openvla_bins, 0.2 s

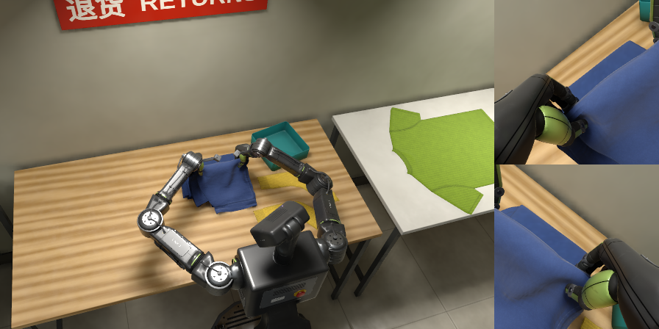R -37 -4 1990, -19 69 69, -44 -69 57, 6, tips 17 38 124, 18 60 126, 4 58 125, -13 54 123, -28 53 109. L -206 31 1944, 6 64 77, 16 75 -64, 8, tips 17 -38 124, 20 -62 125, 4 -60 125, -13 -57 122, -28 -57 109. Base. Camera 1673, 8 -64 -77

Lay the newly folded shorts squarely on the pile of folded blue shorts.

127 127 133 128 128 128 0 128 128 128 128 128 128 128 128 128 128 128 128 128 128 128 126 126 133 127 129 127 0 128 128 128 128 128 128 128 128 128 128 128 128 128 128 128 128 128 128
